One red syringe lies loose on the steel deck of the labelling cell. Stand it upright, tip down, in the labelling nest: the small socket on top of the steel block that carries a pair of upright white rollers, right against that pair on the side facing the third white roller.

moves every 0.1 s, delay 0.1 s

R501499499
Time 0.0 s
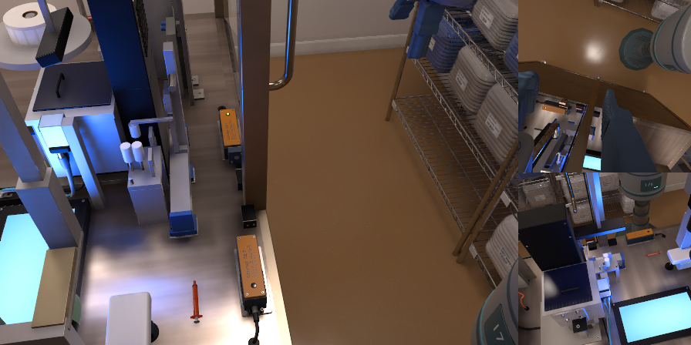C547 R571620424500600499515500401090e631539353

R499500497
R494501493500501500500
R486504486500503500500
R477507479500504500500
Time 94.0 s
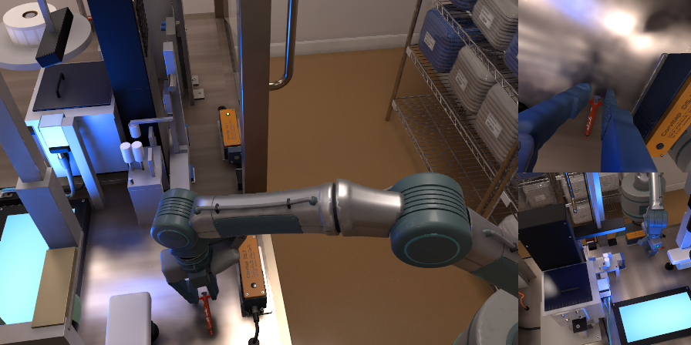C547 R478716357512599502597488522023e563636344

R501499500500500501490
R501499500500500501490
R501499499500500500490
hold
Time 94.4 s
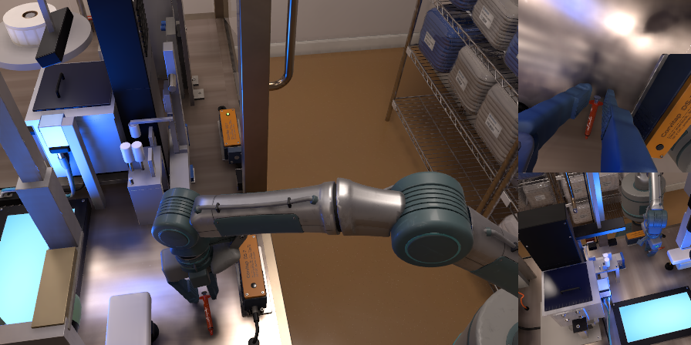C547 R478716358511599502597488522022e563635344

hold
hold
R502496499
R502491499
R501481500
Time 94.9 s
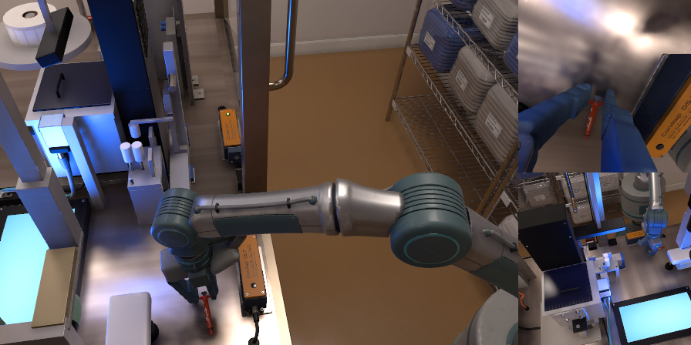C547 R478716357512599502597488522022e563635344

R501471501501500501500
R500461502503499501500
R499452504505499502500
R497447506509498504500
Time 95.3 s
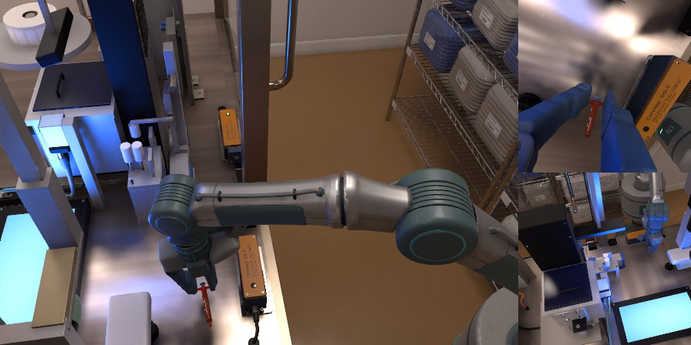C547 R477703358511599505597489522022e565632343

R496447509512498506500
R495451511515497507500
R493455513516497508500
R492460514517496508500
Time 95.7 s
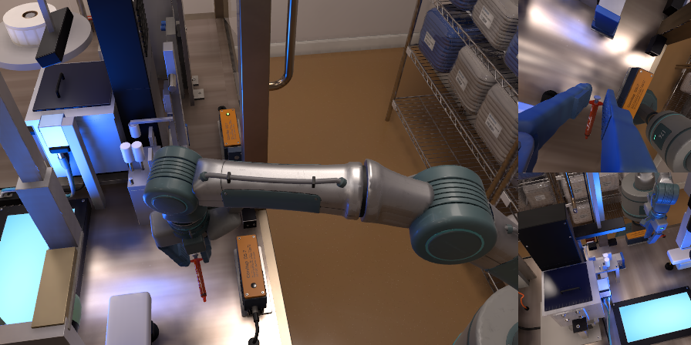C547 R475683362502598522597493524022e569627340

R491463516518496509500
R491466516518496509500
R491468517518496509500
R490470518519496509500
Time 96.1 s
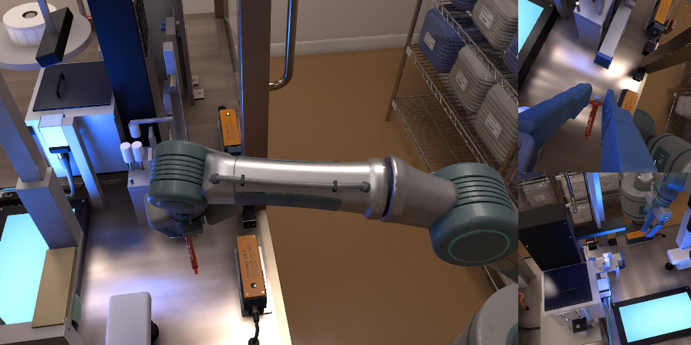C547 R471669369489589544596498528022e573622336

R489472518519496509500
R489474519518496510500
R489475520518496510500
R488476521519496509500
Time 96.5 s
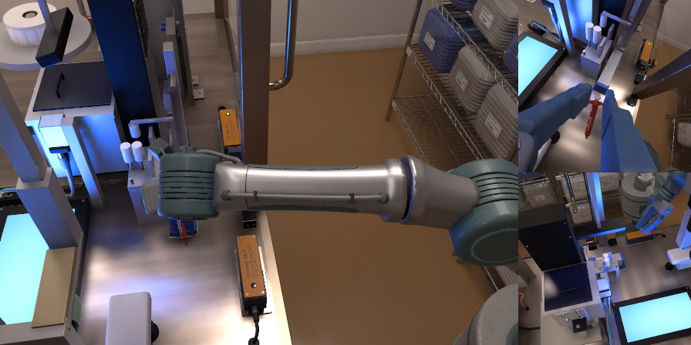C547 R466658377475573564594503533022e577617334

R487477520519496509500
R486479521518496509500
R486479523518496509500
R485480525518496509500
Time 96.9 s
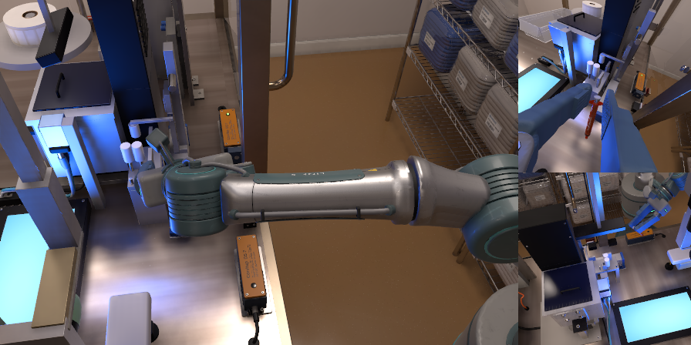C547 R460649386464551578592506539022e578616334

R484481526518495509500
R483482527518495509500
R482483530518496509500
R479485533517496509500
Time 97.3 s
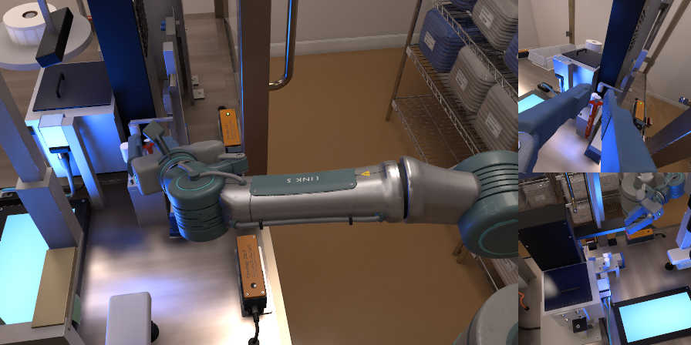C547 R453642397454526585589506546022e576618338

R477488537516497508500
R478491537512497506500
R480496534507498504500
R485499527
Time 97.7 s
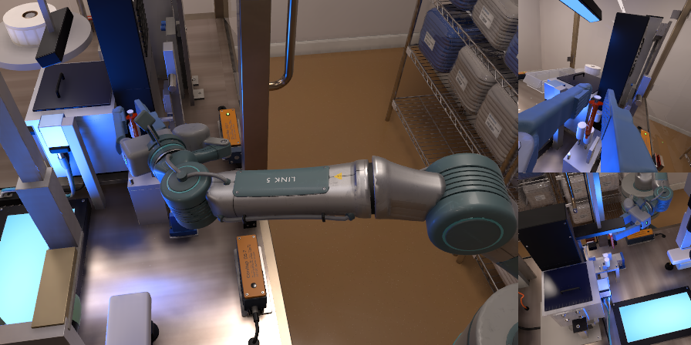C547 R443638412450505586586506550022e569627344

R490501518
R495501509
hold
hold
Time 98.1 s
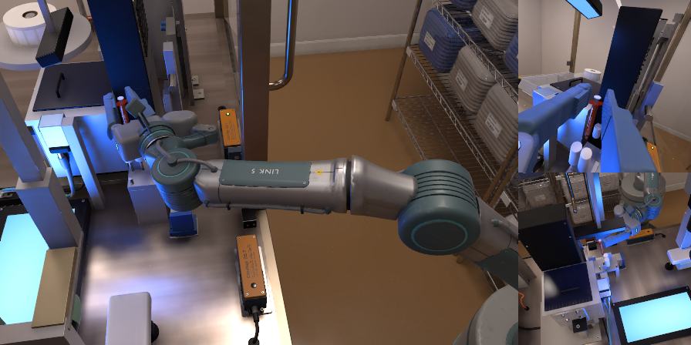C547 R438638419449504586586506551022e565633347

hold
R502500500
R501502501
R501505502
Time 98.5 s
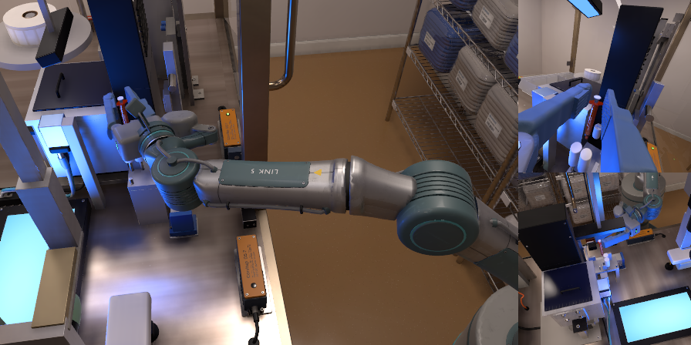C547 R438639419449504586586506551022e565633347

R500508501501501499500
R500511501501501498500
R500514500
R502515500500500499500
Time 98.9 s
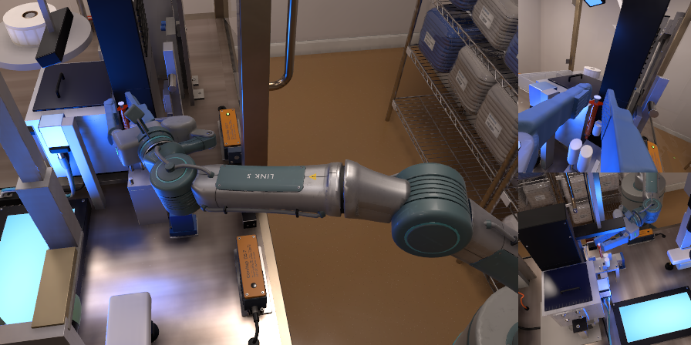C547 R438644420450504586587504550022e564635348

R502516499
R502515498
R502515498
R502513498
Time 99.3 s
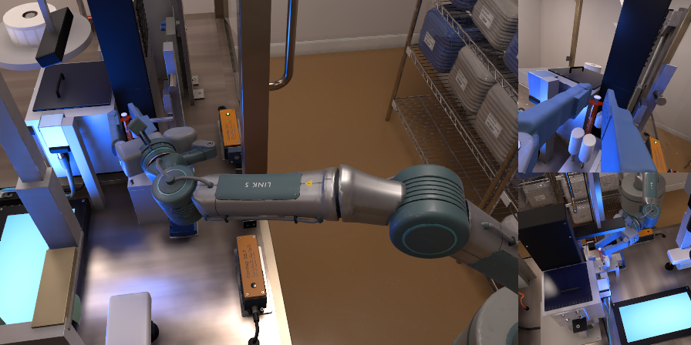C547 R438651420450504586586503550022e563636348

R502510498
R501506498499500500500
R501503499
R501503499
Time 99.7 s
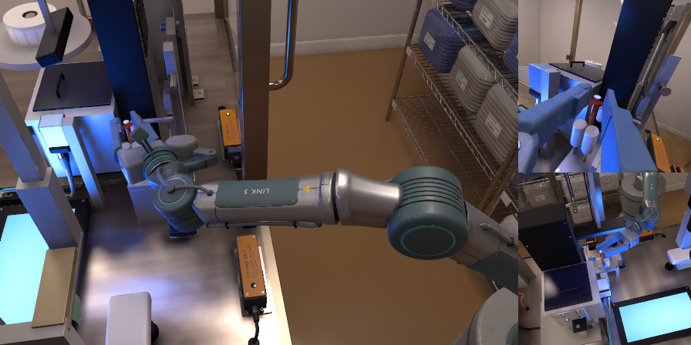C547 R438654420450504586587504550022e563636348

hold
hold
hold
hold
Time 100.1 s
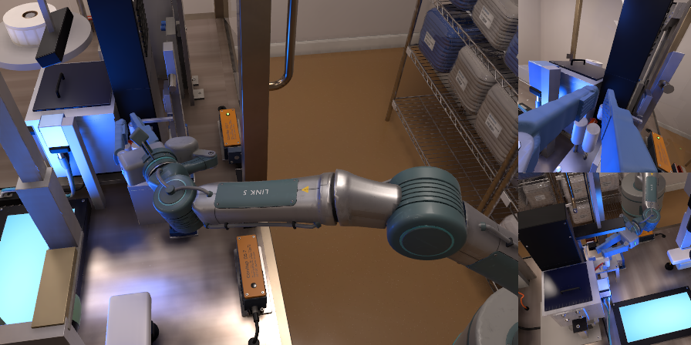C547 R438655420450505586587504550012e563636348

hold
hold
R502498499500500500503
hold
hold
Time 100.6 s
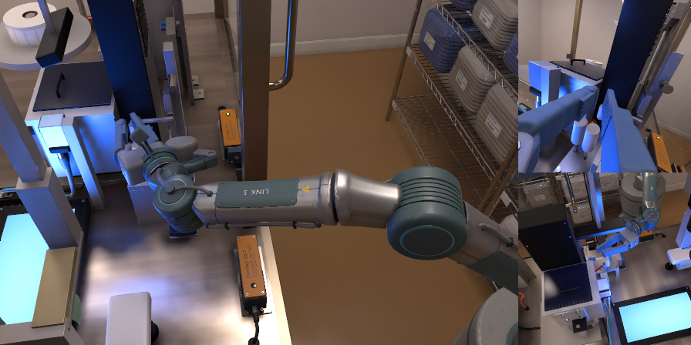C547 R438655420450505586586504550015e563636348

R502498499500500500496
hold
R501499499
Re496503500
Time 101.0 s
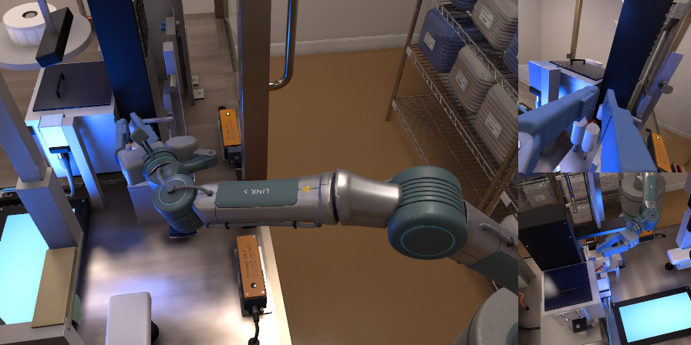C547 R438655420450505586587504550011e563636348

hold
Re497497500
Re496496500
R502498499e496494500
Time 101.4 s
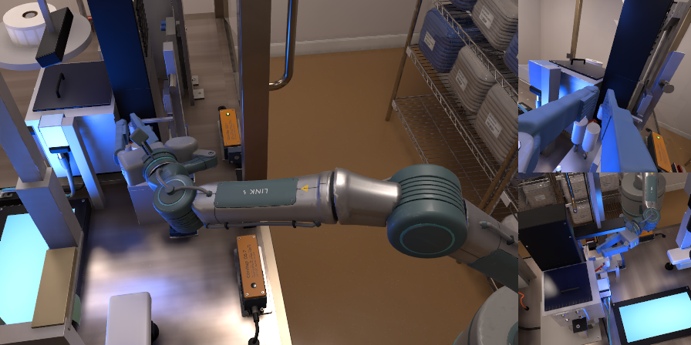C547 R438655420450505586586504550011e563634348

Re496496500
Re495495501
Re495493501
Re494491501
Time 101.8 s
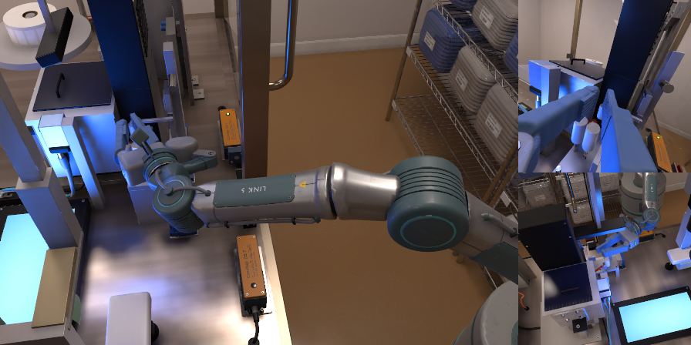C547 R438655420450505586586504550011e562630348

Re494491501
Re494491501
Re494491501
R502499499e493491501
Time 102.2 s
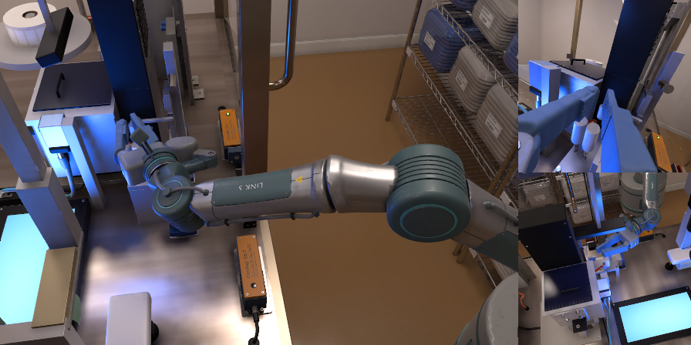C547 R438655420450505586587504550011e560624348

Re493491501
Re493491501
Re493491501
Re493492501
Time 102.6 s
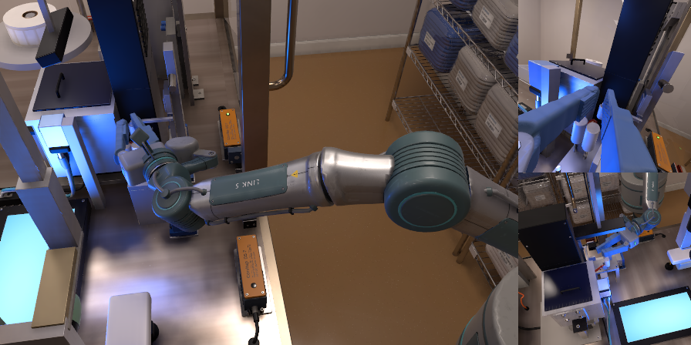C547 R438655420450505586587504550011e558619349

Re493492501
Re493493501
Re493493501
Re493493501
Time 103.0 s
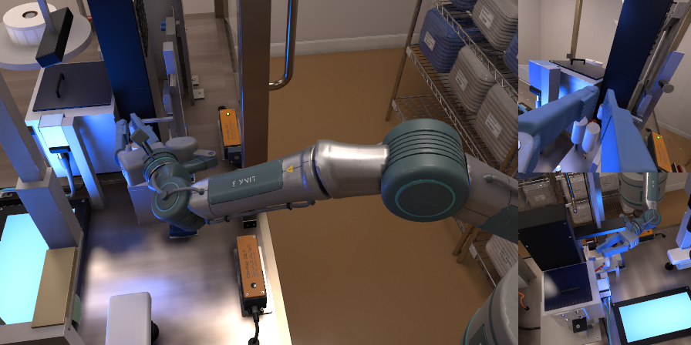C547 R438655420450505586587504550011e556614349

Re493493501
Re493494501
Re493495501
Re494495501
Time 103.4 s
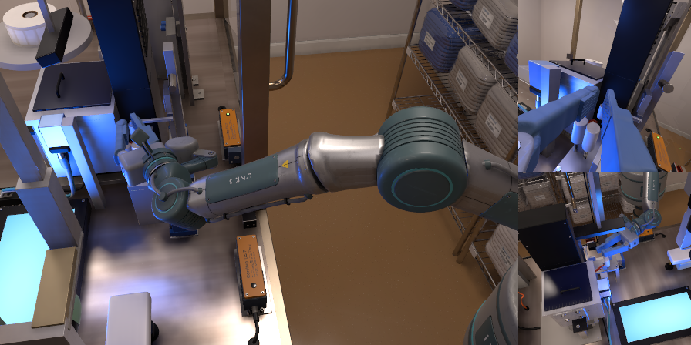C547 R438655420450505586587504550011e554609349

Re494495501
Re494496501
Re495497501
R502498499e496499500
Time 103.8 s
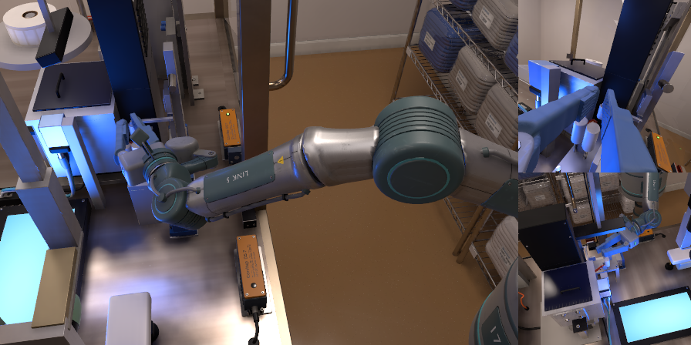C547 R438655420450505586587504550011e552606350

Re496500500
hold
Re497501500
hold
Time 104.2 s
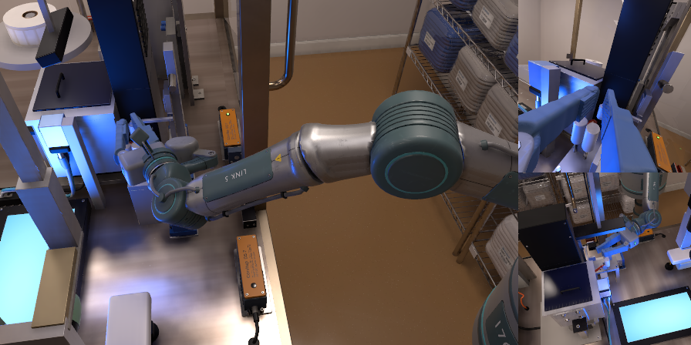C547 R438656420450505586587504550011e552604350

Re498501500
R502498499
hold
hold
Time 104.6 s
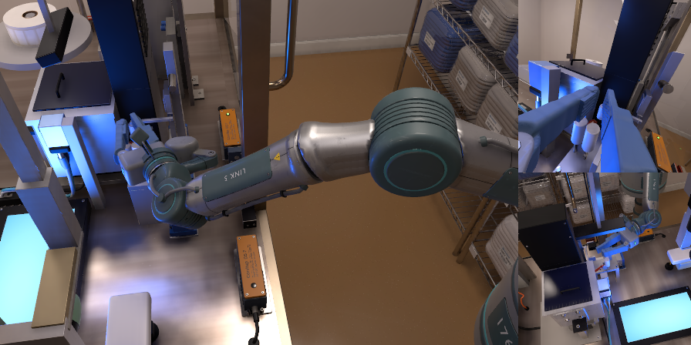C547 R438655420450505586587504550011e551603350

hold
hold
R501497502494497496510
R501496507488495491515
R501492510485495488500
